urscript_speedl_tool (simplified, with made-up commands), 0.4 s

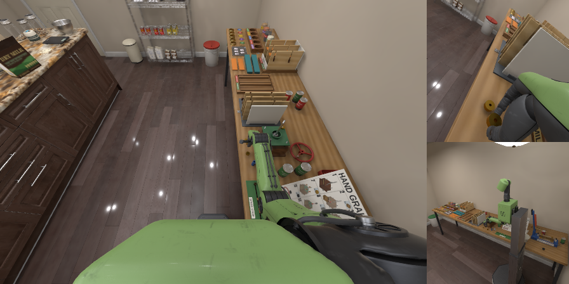R 219 747 460, 0 100 0, 16 0 99, 9, tips 16 30 124, 16 63 125, 7 45 63, -10 43 55. Base. Head 0 58. Camera 803, 0 85 53, 100 0 0

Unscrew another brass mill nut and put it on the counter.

speedl(in_tool([0.001, 0.000, 0.019, 0.00, 0.01, -0.01]), a=5)
rq_move(255)
set_thumb([0.000, 0.000, 0.000])
set_index([0.000, 0.000, 0.000])
set_middle([0.000, 0.000, 0.000])
set_ring([0.000, 0.000, 0.000])
set_base([0.000, 0.000, 0.000])
set_head([0.00, 0.00])
